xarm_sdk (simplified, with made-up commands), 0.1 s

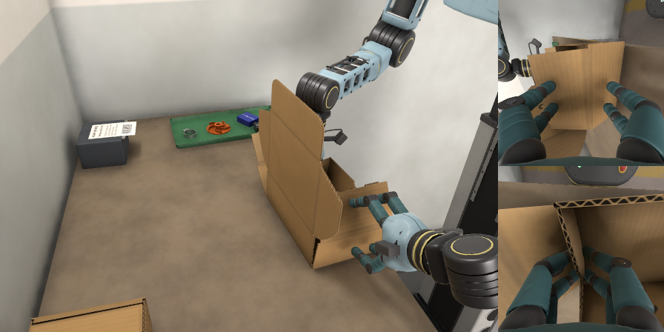R 389 -101 28, 11 0 -99, -5 100 0, 0, tips 19 -6 131, 19 7 130, -19 7 130, -19 -6 130. L 357 135 95, 13 -89 -44, 4 45 -89, 69, tips 18 43 129, 19 -42 129, -19 -43 129, -19 43 129. Base. Camera 666 579 554, -19 -81 -55, -97 23 -1
right.set_servo_cartesian([389.2, -101.3, 27.7, -179.8, 6.4, -177.1])
right.set_gripper_position(0)
right.move_thumb(18.7, -6.2, 130.7)
right.move_index(18.6, 7.4, 130.5)
right.move_middle(-18.6, 7.2, 129.9)
right.move_ring(-18.6, -6.3, 130.2)
left.set_servo_cartesian([357.1, 134.6, 94.8, -116.1, 5.1, -174.3])
left.set_gripper_position(528)
left.move_thumb(18.3, 43.1, 128.9)
left.move_index(18.6, -42.5, 128.8)
left.move_middle(-18.6, -42.6, 128.5)
left.move_ring(-18.6, 42.9, 129.0)
base.move(0.0, 0.0, 0.0)

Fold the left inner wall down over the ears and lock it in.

right.set_servo_cartesian([389.1, -101.2, 25.4, -179.8, 6.3, -177.2])
right.move_thumb(18.5, 5.9, 124.8)
right.move_index(17.6, -12.6, 119.5)
right.move_middle(-19.6, -8.8, 121.9)
right.move_ring(-19.6, 10.7, 121.2)
left.set_servo_cartesian([359.4, 114.4, 89.1, -117.0, 5.3, -174.3])
left.set_gripper_position(533)
left.move_index(18.6, -43.4, 128.8)
left.move_middle(-18.6, -42.7, 128.4)
left.move_ring(-18.6, 42.9, 128.9)
base.move(-0.1, -0.2, 0.0)
